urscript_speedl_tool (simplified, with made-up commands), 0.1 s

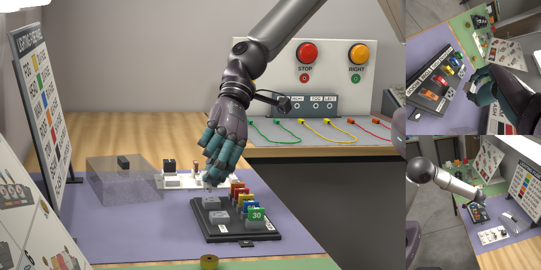R 23 296 946, -48 88 -8, 17 0 -98, 20, tips 15 30 124, 24 65 125, 6 65 125, -10 42 57, -22 42 51. Camera 1231, 1 23 97, 100 -3 0

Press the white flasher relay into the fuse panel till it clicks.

speedl(in_tool([0.053, 0.058, 0.055, 0.00, 0.00, 0.00]), a=5)
rq_move(241)
set_thumb([0.000, 0.000, 0.000])
set_index([0.000, 0.000, 0.000])
set_middle([0.000, 0.000, 0.000])
set_ring([0.000, 0.000, 0.000])
set_little([0.000, 0.000, 0.000])
